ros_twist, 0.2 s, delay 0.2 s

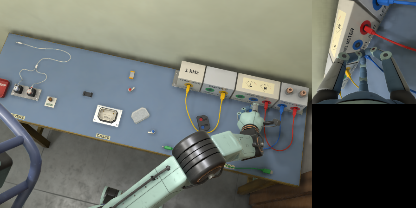R 562 -347 59, 79 0 -62, -62 0 -79, 2, tips 0 -4 144, 10 4 145, -12 4 146. Base. Camera 35 -135 1323, 31 11 -94, 34 -94 1

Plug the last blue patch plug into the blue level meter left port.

twist: {linear: {x: 0.021, y: -0.007, z: 0.002}, angular: {x: 0.00, y: 0.00, z: -0.02}}
gripper: {position: 0.023}
thumb: {thumb_x: 0.000, thumb_y: 0.000, thumb_z: 0.000}
index: {index_x: 0.000, index_y: 0.000, index_z: 0.000}
middle: {middle_x: 0.000, middle_y: 0.000, middle_z: 0.000}
cmd_vel: {linear: {x: 0.000, y: 0.000}, angular: {z: 0.00}}
